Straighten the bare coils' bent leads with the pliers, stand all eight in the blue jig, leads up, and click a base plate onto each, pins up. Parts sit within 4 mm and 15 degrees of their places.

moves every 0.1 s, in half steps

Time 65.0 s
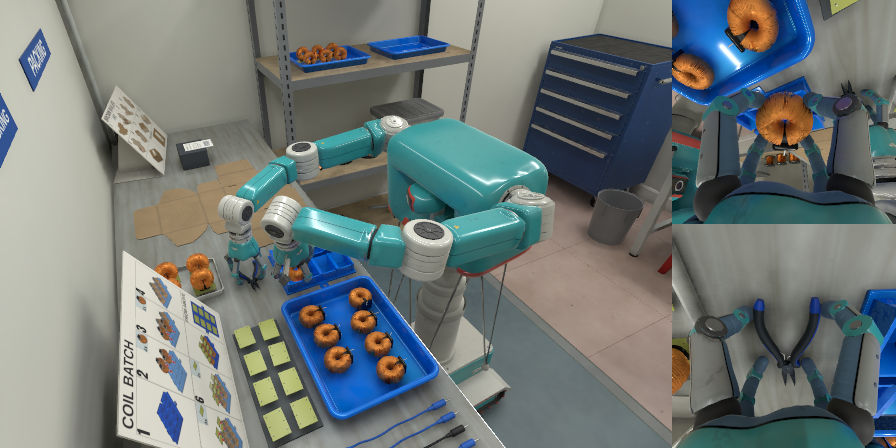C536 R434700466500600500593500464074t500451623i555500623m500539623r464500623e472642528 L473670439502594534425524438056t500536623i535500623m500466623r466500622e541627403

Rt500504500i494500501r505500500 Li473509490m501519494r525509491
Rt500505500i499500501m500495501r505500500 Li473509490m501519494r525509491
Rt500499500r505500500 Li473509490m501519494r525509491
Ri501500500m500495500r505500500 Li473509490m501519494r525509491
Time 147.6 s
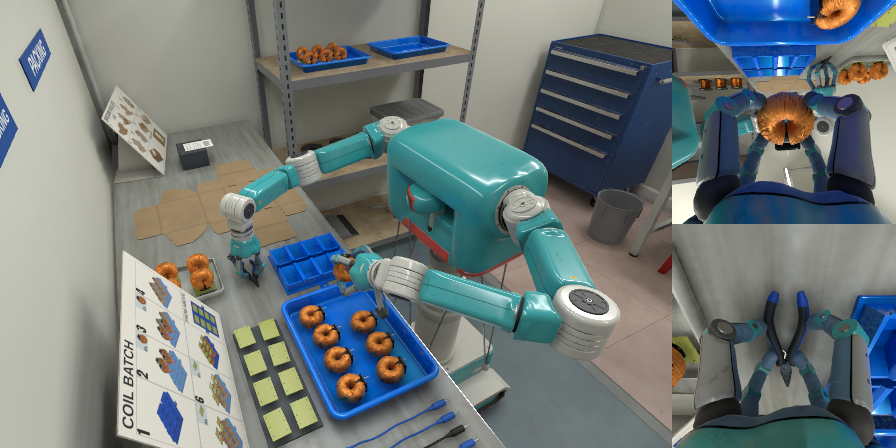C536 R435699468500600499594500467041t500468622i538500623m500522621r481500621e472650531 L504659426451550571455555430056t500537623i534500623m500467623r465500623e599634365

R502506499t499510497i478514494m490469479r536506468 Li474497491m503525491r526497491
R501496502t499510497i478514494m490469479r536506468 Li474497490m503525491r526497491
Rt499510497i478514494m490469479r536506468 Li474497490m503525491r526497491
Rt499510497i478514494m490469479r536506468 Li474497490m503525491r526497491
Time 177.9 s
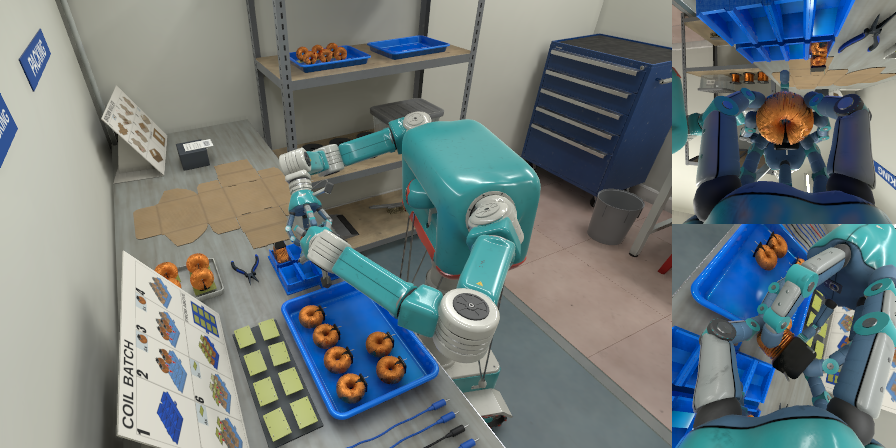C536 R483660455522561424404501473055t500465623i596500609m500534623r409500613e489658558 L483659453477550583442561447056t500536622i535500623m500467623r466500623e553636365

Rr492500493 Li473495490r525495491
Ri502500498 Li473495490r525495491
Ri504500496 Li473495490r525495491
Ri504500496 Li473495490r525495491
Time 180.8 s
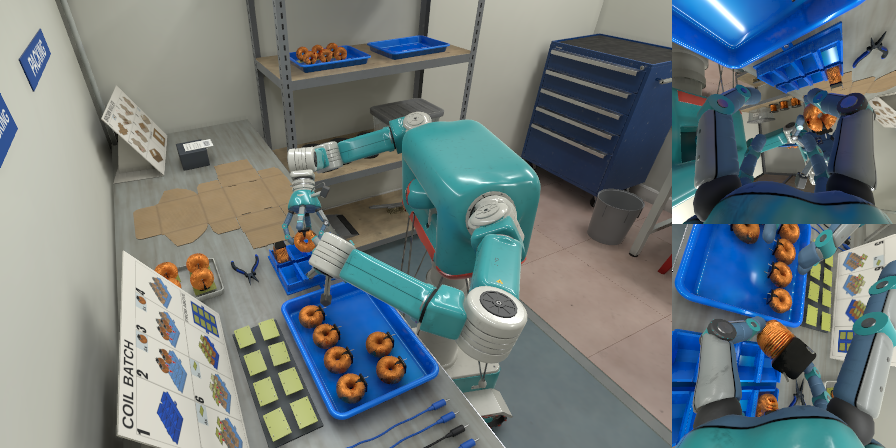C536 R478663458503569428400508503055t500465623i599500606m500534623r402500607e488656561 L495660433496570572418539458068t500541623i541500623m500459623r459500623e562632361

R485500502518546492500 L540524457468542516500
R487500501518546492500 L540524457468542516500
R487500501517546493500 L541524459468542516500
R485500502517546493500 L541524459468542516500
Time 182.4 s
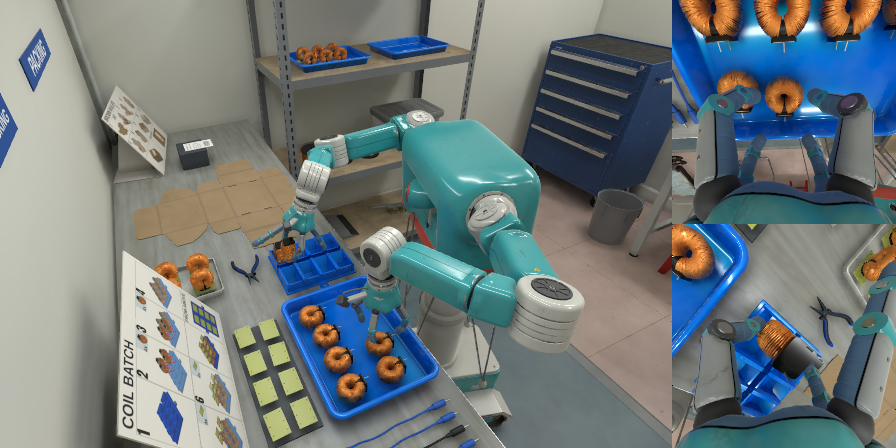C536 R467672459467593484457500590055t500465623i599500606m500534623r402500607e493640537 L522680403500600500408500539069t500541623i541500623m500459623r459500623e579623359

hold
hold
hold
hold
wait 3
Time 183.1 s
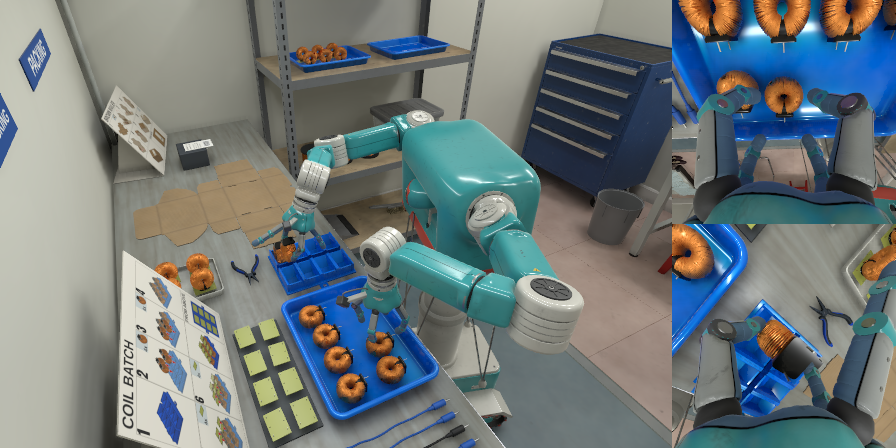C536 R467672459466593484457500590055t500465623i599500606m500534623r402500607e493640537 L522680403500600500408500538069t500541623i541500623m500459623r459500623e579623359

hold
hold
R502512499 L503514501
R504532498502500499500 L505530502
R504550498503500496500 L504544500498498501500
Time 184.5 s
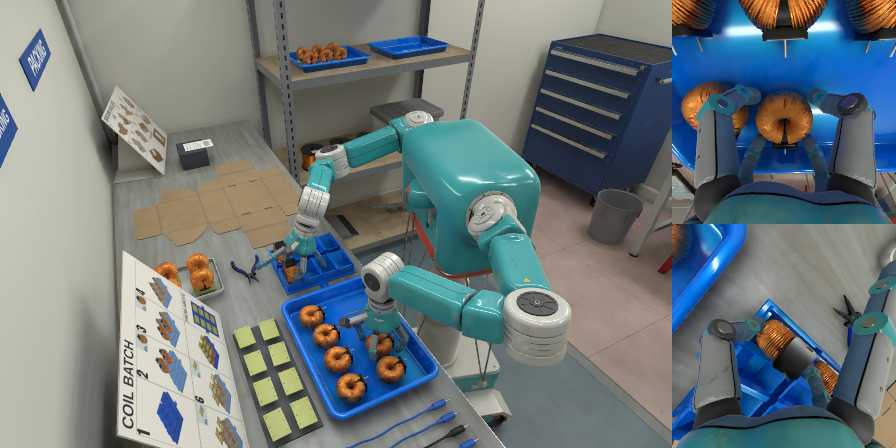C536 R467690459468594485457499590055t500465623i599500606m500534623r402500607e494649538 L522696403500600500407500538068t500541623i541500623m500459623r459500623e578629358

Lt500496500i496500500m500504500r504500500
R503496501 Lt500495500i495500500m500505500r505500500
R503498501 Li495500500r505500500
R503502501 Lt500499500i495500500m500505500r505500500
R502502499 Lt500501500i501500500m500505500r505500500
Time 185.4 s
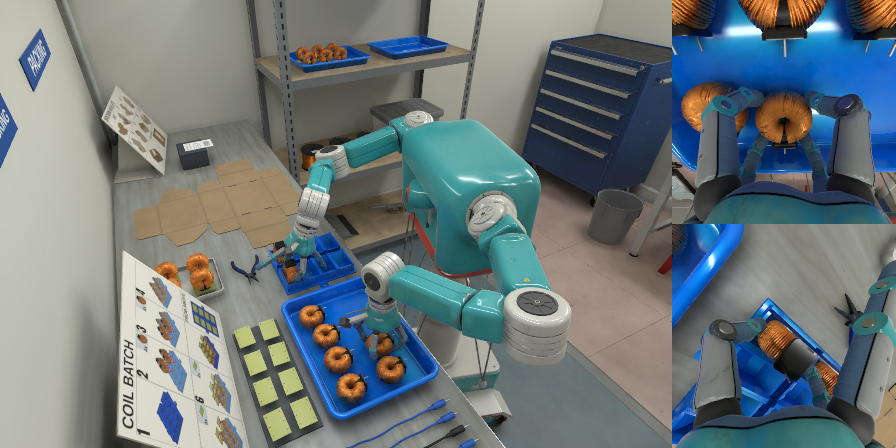C536 R467691459468594485457499590055t500466623i599500606m500535623r402500607e494650538 L522696403500600500407500538057t500537623i537500623m500467623r466500623e578629358

Lt500481494i472500490m500527489r527500489
Lm500526490
hold
hold
R504496500t500520493i502500498m500470488
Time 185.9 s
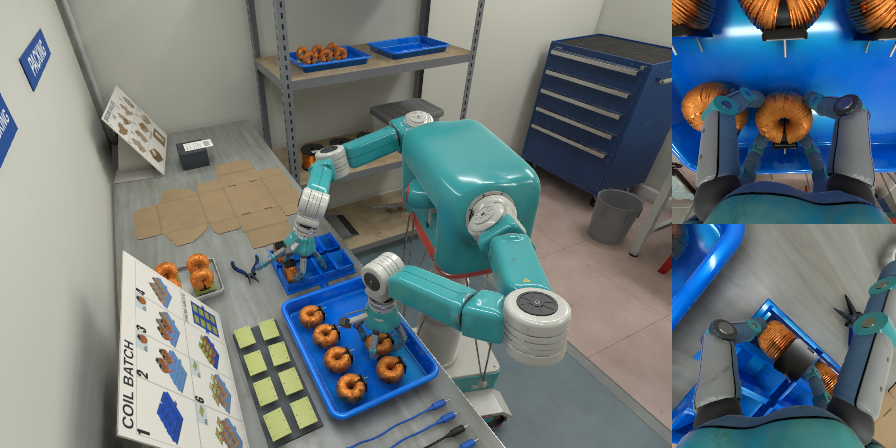C536 R467691459468594485457499590055t500467623i599500606m500535623r402500607e494649538 L522696403500600500407500538055t500536623i536500623m500467623r467500623e578629358

Rt500509498i501500499m500487497
Rt500499500i500500501m500500501r501500500
Rt500498500i499500501m500501500r501500500
R502498499t500497500m500502500r499500499
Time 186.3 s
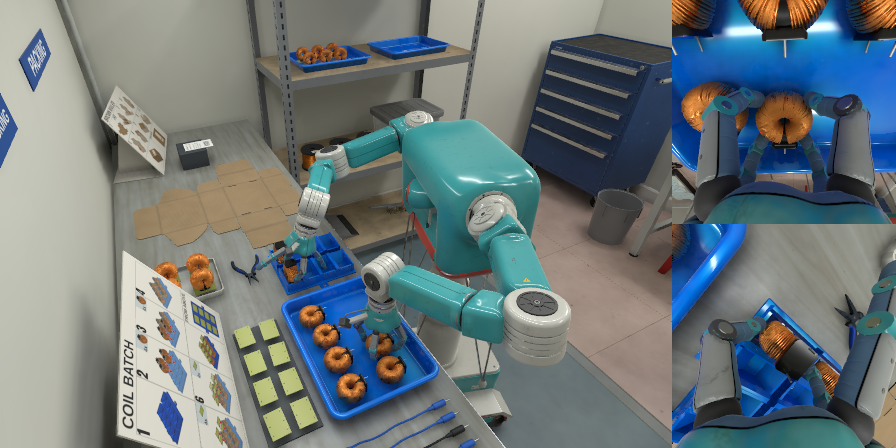C536 R467691459468594485457499590059t500466623i599500606m500538624r404500608e494649538 L522696403500600500407500538055t500536623i536500623m500467623r467500623e578629358

Rt500496500m500502499
Rt500491500i499500501m500506499r498500499
Ri498500502m500506499
hold
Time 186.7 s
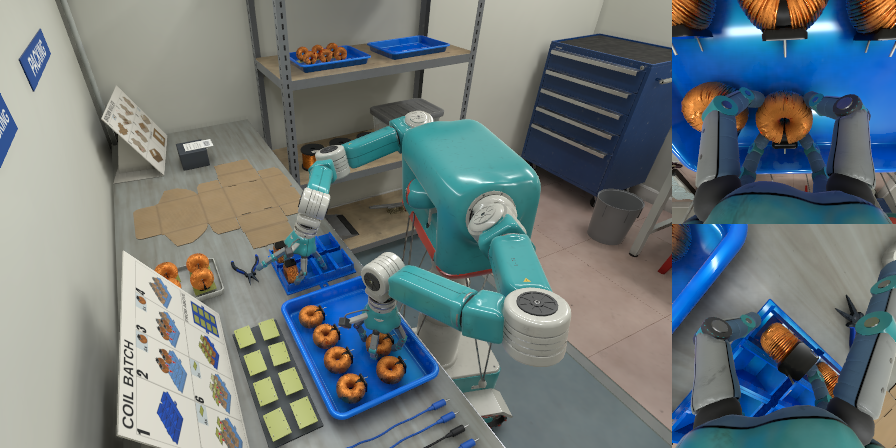C536 R468691459468594485457500590073t500458623i598500606m500544623r403500607e494650538 L522696403500600500407500538055t500536623i536500623m500467623r467500623e578629358

Ri498500502m500501500
hold
L502478499
R503494501 L500452500
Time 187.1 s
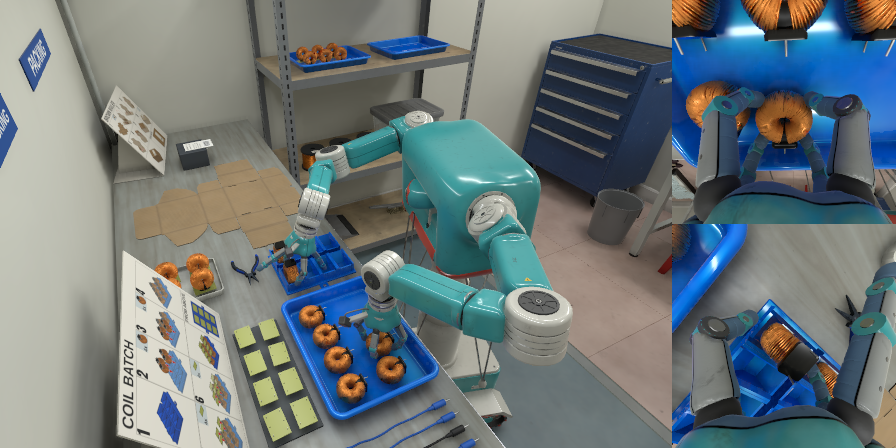C536 R468691459468594485457499590076t500456623i597500608m500545623r404500608e494650538 L522693403500600500407500538055t500536623i536500623m500467623r467500623e578629358

R503476501 L494426510505494497500
R501454502 L487410518511486494500
R505434504496492500500 L474424532520474491500
R508420510492480502500 L462450546527464487500
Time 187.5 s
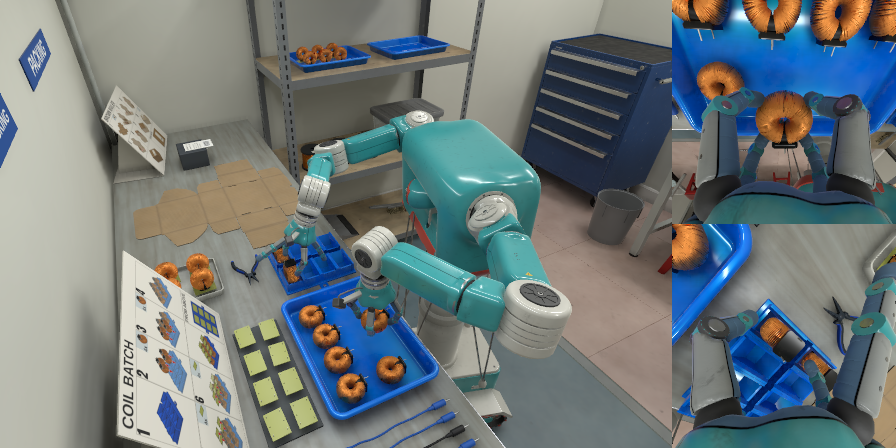C536 R468681459468593482453501588076t500456623i596500608m500545623r404500608e493645539 L518678408504599511403502524055t500536623i536500623m500467623r467500623e575626359

R510428515487466505500 L455468555532458484500
R513444520483456507500 L455474555532458484500
R517454523480452509500 L457474554533458486500
R517456523480450509500e484518566 L457472554533456486500
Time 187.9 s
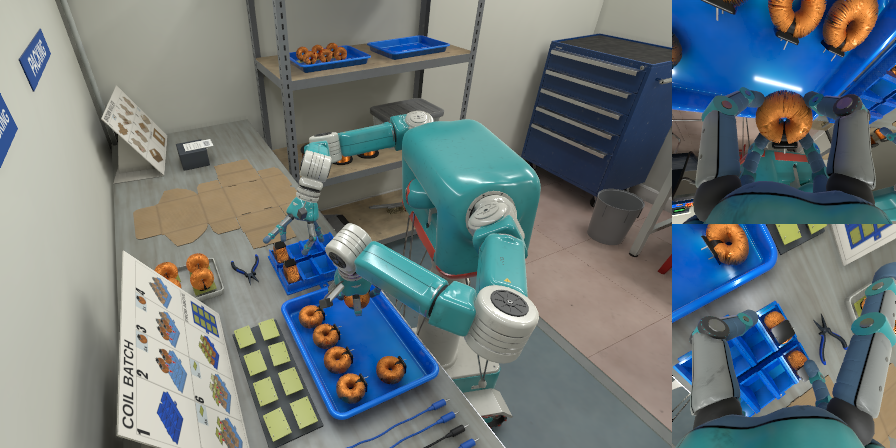C536 R471669463472588460427508568076t500456623i596500608m500545623r404500608e488643551 L508673421508592537401511495055t500536623i536500623m500467623r467500623e565631360

R516458521480450509500 L458474553532456484500
R516458521480450509500 L459474554534458483500
R514456522480450509500 L458474555535458485500
R514456522480450509500 L459474554533458486500
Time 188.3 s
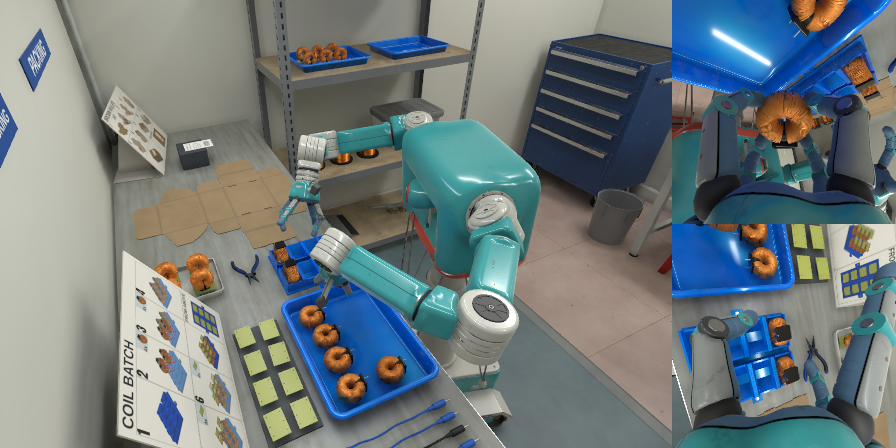C536 R474660467486579440407510535076t500456623i596500608m500545623r404500608e486647564 L499668433503579561409527469055t500536623i536500623m500467623r467500623e559635362

R516458521480450509500 L459474554532456484500i472499490m499525490r526499490
R516458521480450509500 L459474554532456484500i472499490m499525490r526499490
R515462515482452508500 L459474554533458486500i472499490m499525490r526499490e489512504
R516470505482454508500 L462474551532460487500t500481494i472499490m499525490r526499490e489510504
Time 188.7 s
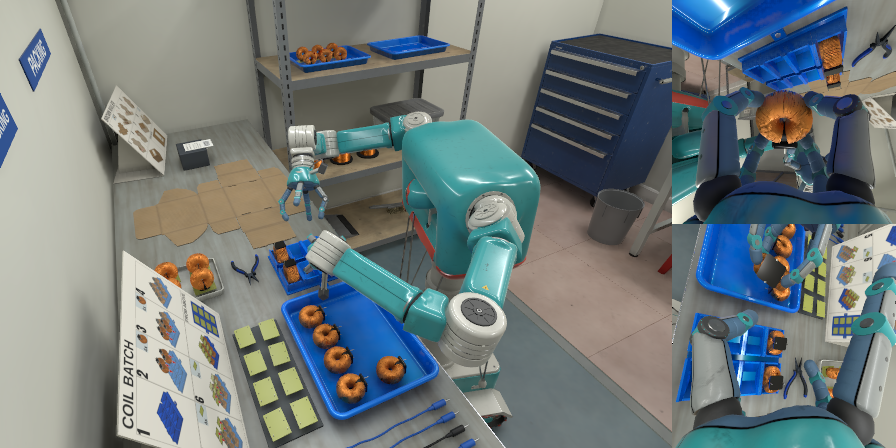C536 R478652470505569428400506499076t500456623i596500608m500545623r404500608e486650571 L489663445489562577426547452055t500536623i536500623m500467623r467500623e555638364

R516482491484458509500 L468476545527466487500i472499490m499525490r526499490e488508507
R514490481486464508500e505514477 L474478540524470489500i472499490m499525490r526499490e489506506
R513494479489474506500 L481484529517478493500i472499490m499525490r526499490e493502504
R509504484495484503500 L489494517511486494500i472499490m499525490r526499490
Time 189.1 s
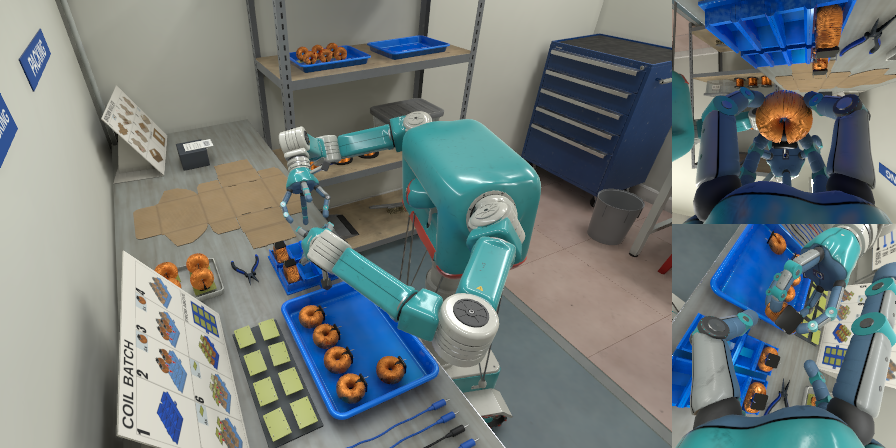C536 R481651467520562424403501475076t500456623i596500608m500545623r404500608e487653568 L483659453478551583440560447055t500536623i536500623m500467623r467500623e553639365

L493490508506492499500i472499490m499525490r525499490
Li472499490m498525490r526499490
R503498501500500500500 Li472499490m498525490r526499490
Li472499490m498525490r525499490
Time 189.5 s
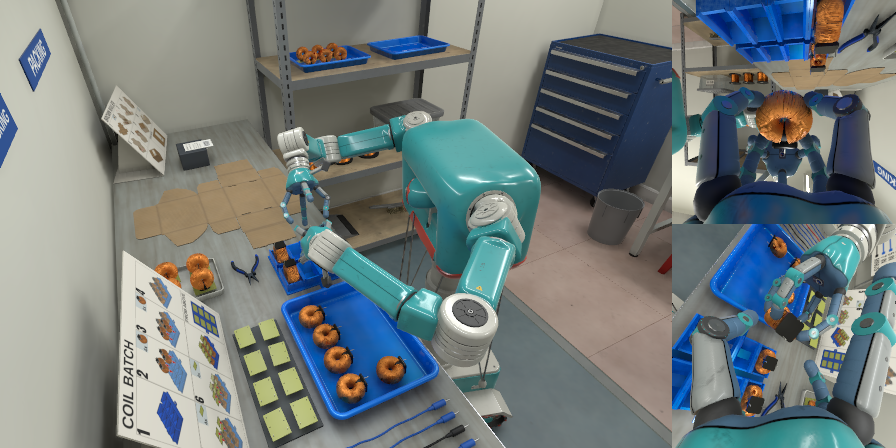C536 R481651466521562424404500473076t500456623i596500608m500545623r404500608e487653567 L483659453476550583442561447055t500536623i536500623m500467623r467500623e553639365

Li472498490m498525490r525498490
Li472498490m498525490r525498490
Li472498490m498525491r525498491
Li472498490m498525491r525498491
Li472498490m498525491r525498491
Li472498490m498525491r525498491
Li472498490m498525491r525498491
Li472498490m498525491r525498491
Li472498490m498525491r525498491
R503498501 Li472498490m498525491r525498491
Li472498490m498525491r525498491
Li472498490m498525491r525498491
Li472498490m498525491r525498491
Li472498490m498525491r525498491
R503502494500498500500 Li472498490m498525491r525498491
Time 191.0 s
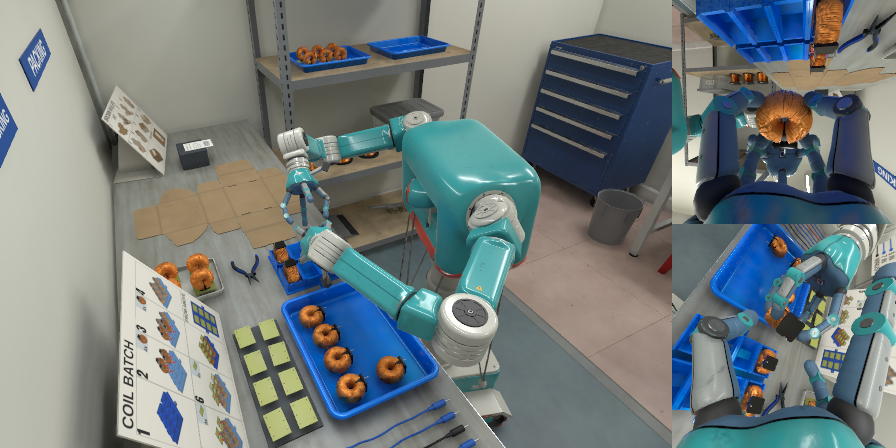C536 R481651466521562424404500473076t500456623i596500608m500545623r404500608e487654567 L483659453476550583442561447055t500536623i536500623m500467623r467500623e553639365

R504518477498496501500 Li472498490m498525491r525498491
R507530464499496503500 Li472498490m498525491r525498491
R511536457499498503500 Li472498490m498525491r525498491
R512530459 Li472498490m498525491r525498491
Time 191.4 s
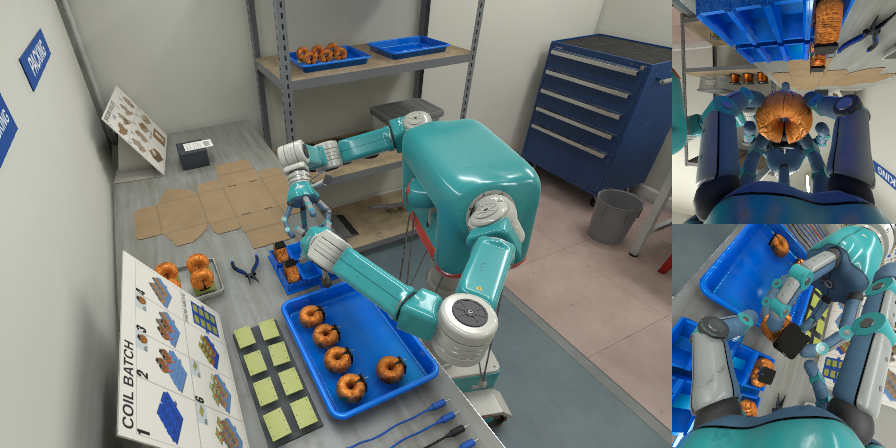C536 R482658458522562424404499471076t500456623i596500608m500545623r404500608e488656562 L483659453476550583442561447055t500536623i536500623m500467623r467500623e553639365

R510524469 Li472498490m498525491r525498491
R506512483 Li472498490m498525491r525498491
R505504493 Li472498490m498525491r525498491
Li472498490m498525491r525498491
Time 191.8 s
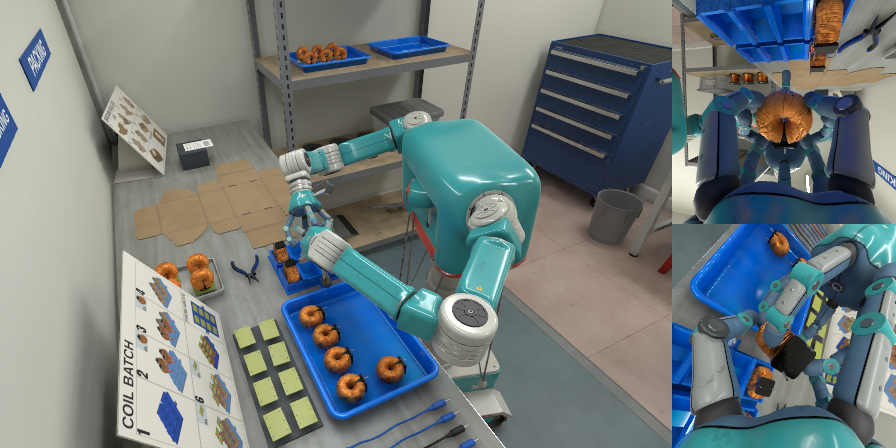C536 R483661455522561424404499471076t500456623i596500608m500545623r404500608e489657558 L483659453476550583442561447055t500536623i536500623m500467623r467500623e553639365

Li472498490m498525491r525498491
Li472498490m498525491r525498491
Rt500505500m500495500 Li472498490m498525491r525498491
Li472498490m498525491r525498491
Rt500505500m500495500 Li472498490m498525491r525498491
Rt500505500m500495500 Li472498490m498525491r525498491
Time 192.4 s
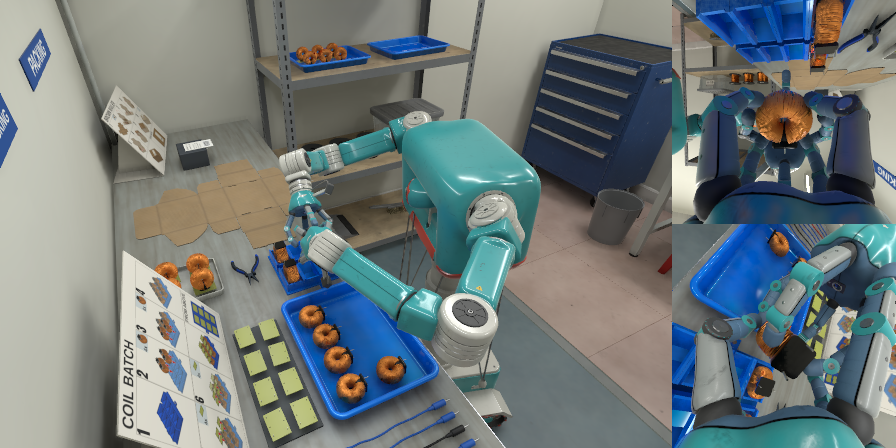C536 R483661455522561424404499471066t500461623i597500608m500540623r404500608e489657559 L483659453476550583442561447055t500536623i536500623m500467623r467500623e553639365

Rt500505500m500495500 Li472498490m498525491r525497491
Rt500502500m500495500 Li472497490m498525490r525497491
Rt500499500m500495500 Li472497490m497525490r525497491
Rm500495500 Li472497490m497525491r525497491
Rm500495500 Li472497490m497525491r525497491
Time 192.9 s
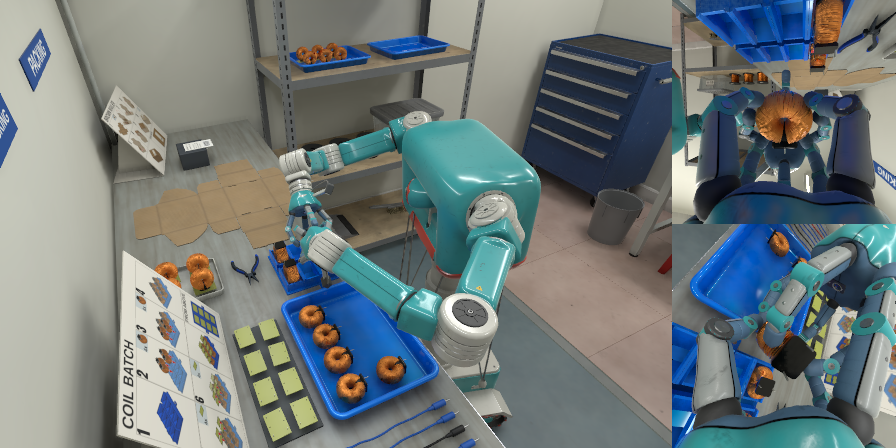C536 R483661455522561424404499471060t500462623i596500608m500535623r404500608e489657559 L483659453476550583442561447055t500536623i536500623m500467623r467500623e553639365

Rt500504499m500496499 Lt500481493i472497490m497525490r525497491
R503496501t500514497i498500502m500484495r503500502 Li472497490m497525490r525497491
Rt500523493i495500504m500472488r505500504 Li472497490m497525490r525497491
Rt500525491i494500505m500468485r505500504 Li472497490m497525490r525497491
Rt500525491m500467485r505500504 Lt500481494i472497490m497525490r525497491
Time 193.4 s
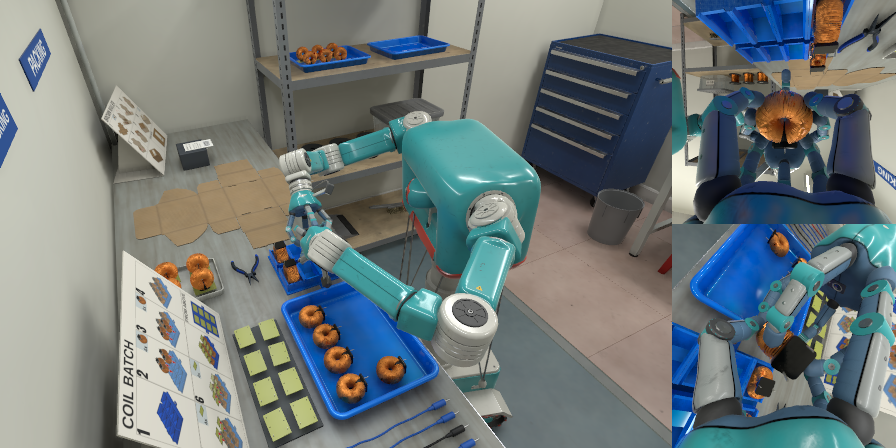C536 R483661455522561424404499471055t500464623i593500611m500533623r407500611e489657559 L483659453476550583442561447055t500536622i536500623m500467623r467500623e553639365

Ri495500504r505500504 Li472497490m497525490r525497491
Ri495500504r505500504 Li472497490m497525490r525497491
Ri495500504r506500504 Li472497490m497525490r525497491
Ri504500496r491500492 Li472497490m497525490r525497491
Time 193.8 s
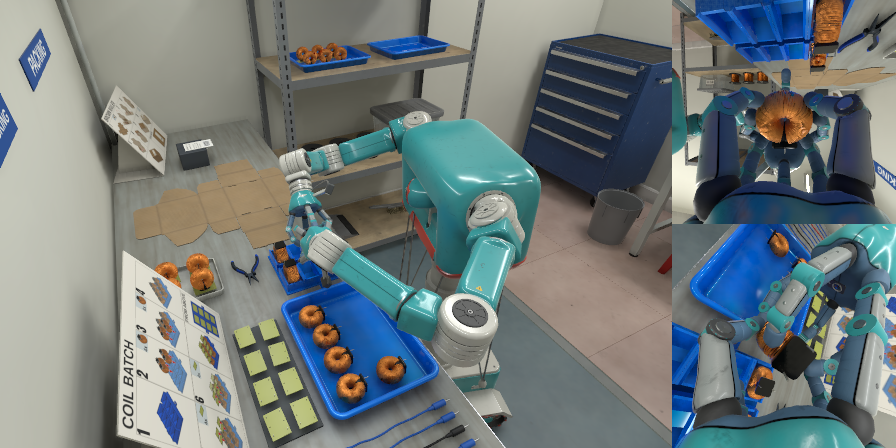C536 R483661455522561424404499471055t500464623i591500613m500533623r413500615e489658559 L483659453476550583442561447055t500536622i536500623m500467623r467500623e553640365

Ri504500496r490500492 Li473497490m497525490r525497491
Ri504500496r489500491 L503496501i473497490m497525490r525497491
Ri506500495 Li473497490m497525490r525497491
Li473497490m497525490r525497491
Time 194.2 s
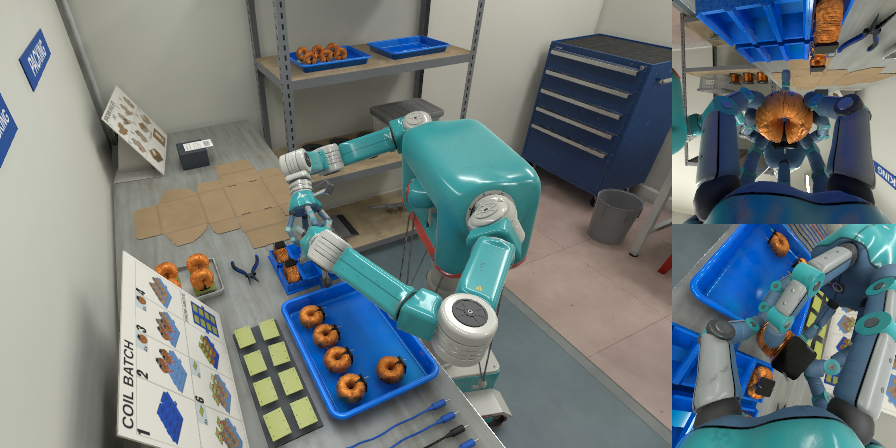C536 R483661455522561424404499471055t500464623i597500608m500533623r402500607e489657559 L483659453476550583442561447055t500536622i536500623m500467623r467500623e553639365

Li473497490m497525490r525497491
Ri501500499 Li473497490m497525490r525497491
Li473497490m497525490r525497491
Li473497490m497525490r525497491
Li473497490m497525490r525497491
Li473497490m497525490r525497491
Li473497490m497525490r525497491
Li473497490m497525490r525497491
Lt500488497i483498495m498516495r516498495
Lt500498500i497500500m500503500r503500500
Lt500501500i501500500m500499500r499500500
Lt500502500i502500500m500498500r498500500
L503498501t500503500i503500500m500497500r497500500
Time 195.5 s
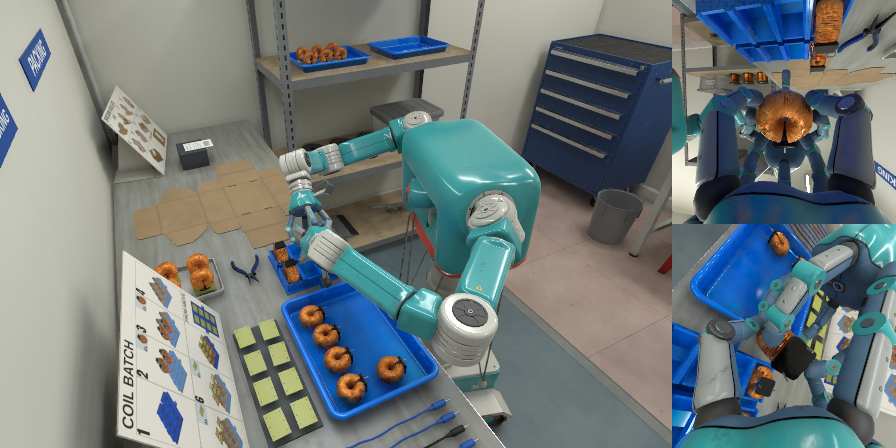C536 R483661455522561424404499471055t500464623i598500607m500533623r402500607e489657559 L483659453476550583442561447060t500539623i538500623m500466623r465500623e553639365

Lt500503500i503500500m500497500r497500500
Lm500497500
Lt500501500m500495500r495500500
Lt500499500r496500500
Lt500499500
L503492494
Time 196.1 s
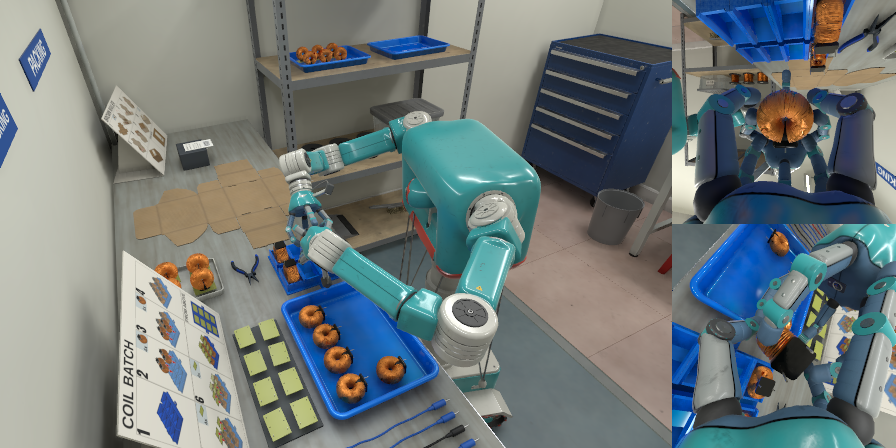C536 R483661455522561424404499471055t500464623i598500607m500533623r402500607e489657559 L483659453476550583442561447068t500541623i541500623m500460623r459500623e553639365

L509482475
R501498506 L520476453496504502500m500499500
R495504521502506499500 L532480434489516506500
R491508533505516497500 L540492428480528509500
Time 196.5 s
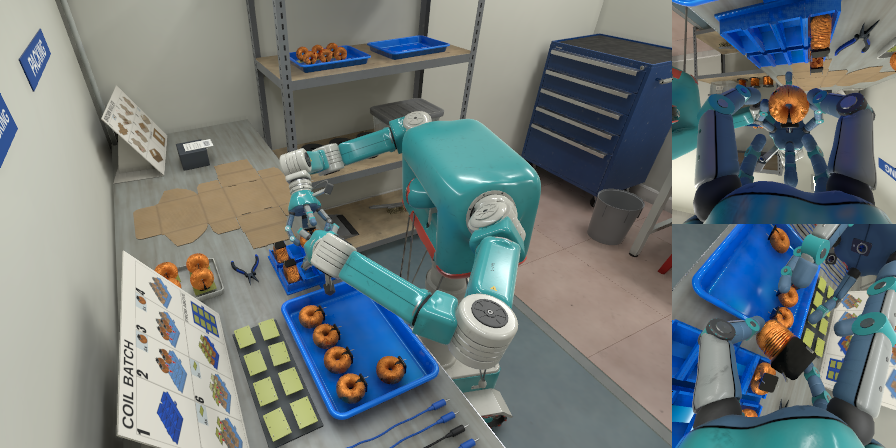C536 R482662458520562424403500474055t500464623i598500607m500533623r402500607e489658560 L488656442481554582436557448068t500541623i541500623m500459623r459500623e559637362

R488506536511530496500 L544508430473536513500
R488502536517540493500 L547518435469540515500
R488498536517544493500e492486527 L548524437468542516500
R486500537516546491500e494486522 L547524440468544516500
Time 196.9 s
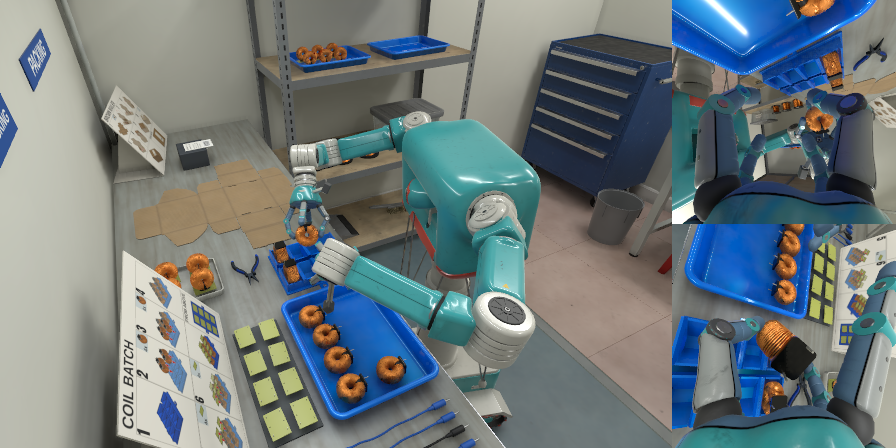C536 R479664465501570429400506503055t500465623i598500607m500533623r402500607e488656568 L497661428497570571417538459068t500541623i541500623m500459623r459500623e564634360

R485500536518548490500e495482516 L547524440468544516500
R485498536518548492500 L547524440466542517500
R488500536518548492500 L549526439466542517500
R485500536518548490500 L549524439468542516500
